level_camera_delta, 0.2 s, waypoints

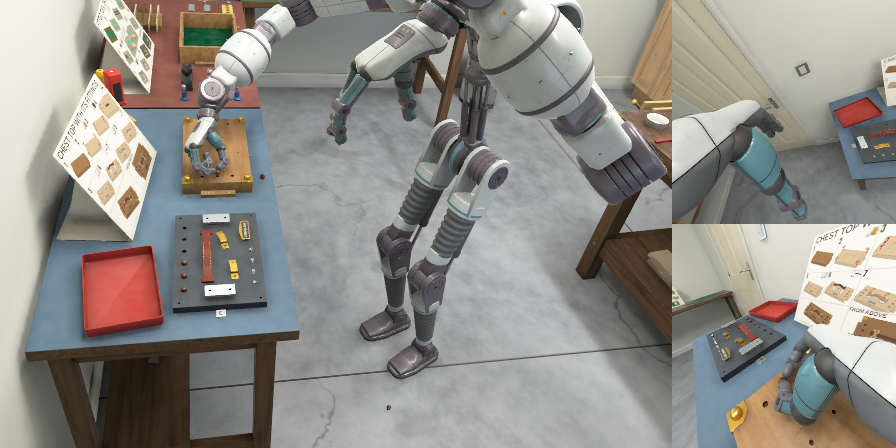R -249 1053 1455, 50 72 -48, -69 0 -72, 1, tips 24 41 134, 27 70 136, 9 55 85. L 112 490 859, 0 100 0, 86 0 51, 119, tips 21 14 152, 30 -130 154, 6 -130 154. Base. Camera 1906, 6 64 77, 99 -10 0

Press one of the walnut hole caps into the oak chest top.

R498500500505500503499t500502499i501498498m500500499 L500500500 B500500500
